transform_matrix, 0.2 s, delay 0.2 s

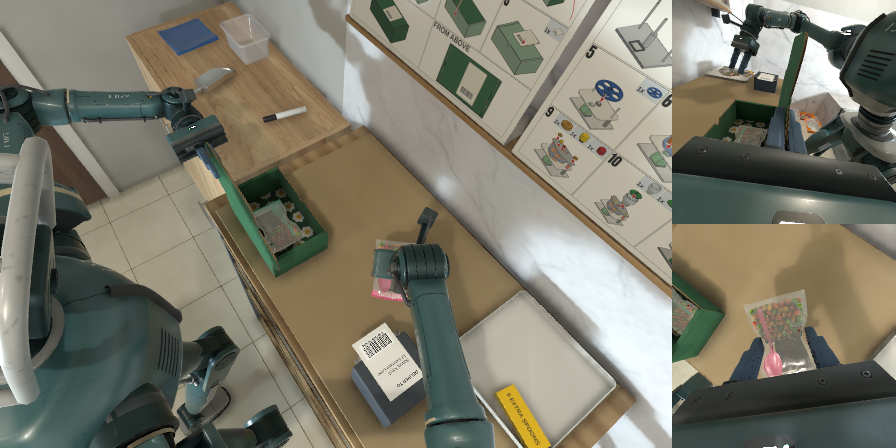R 526 -134 130, 29 32 -90, 70 -71 -3, 58. L 364 240 178, -8 -99 -8, -100 9 -4, 2. Base. Camera 215 -308 815, 35 40 -85, 78 -63 2
right matrix: 0.651 0.704 0.285 0.526 0.626 -0.710 0.323 -0.134 0.430 -0.032 -0.902 0.130; gripper: 0.058
left matrix: -0.047 -0.995 -0.085 0.364 -0.075 0.088 -0.993 0.240 0.996 -0.040 -0.079 0.178; gripper: 0.002
base: 0.000 0.000 0.000

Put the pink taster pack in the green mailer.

right matrix: 0.400 0.905 0.146 0.489 0.807 -0.423 0.412 -0.040 0.435 -0.047 -0.899 0.132
left matrix: -0.050 -0.995 -0.083 0.364 -0.074 0.086 -0.993 0.240 0.996 -0.043 -0.078 0.178; gripper: 0.000
